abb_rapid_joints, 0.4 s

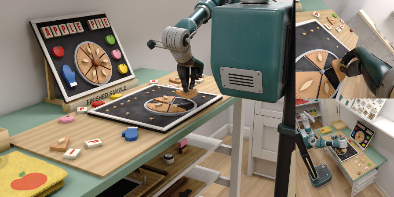R joints 108 44 -121 135 -98 108 -7, 358 -207 88, -2 -4 -100, 10 -99 4, 7, tips 15 36 124, 24 57 125, 6 58 125, -10 42 56, -22 42 51. Torso joints 629. Base. Camera -315 965 480, 56 -77 -30, -81 -58 -2
MoveAbsJ [108.1,44.1,-121.0,135.4,-97.5,107.5,-7.5], vmax, fine, tool0;
g_MoveTo 6.8;
Set_thumb [14.9,35.7,124.3];
Set_index [23.9,56.8,125.3];
Set_middle [6.2,58.3,125.1];
Set_ring [-10.4,42.1,56.3];
Set_little [-22.0,41.7,51.2];
Set_torso [629.3];
Set_base [0.0,0.0,0.0];

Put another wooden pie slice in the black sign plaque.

MoveAbsJ [108.8,37.6,-125.2,137.7,-101.8,102.8,-8.6], vmax, fine, tool0;
g_MoveTo 0.0;
Set_thumb [17.0,53.9,118.0];
Set_index [21.9,47.4,121.6];
Set_middle [6.2,49.6,121.2];
Set_ring [-10.6,42.3,56.1];
Set_little [-21.5,41.2,51.4];
Set_base [0.0,0.1,0.0];
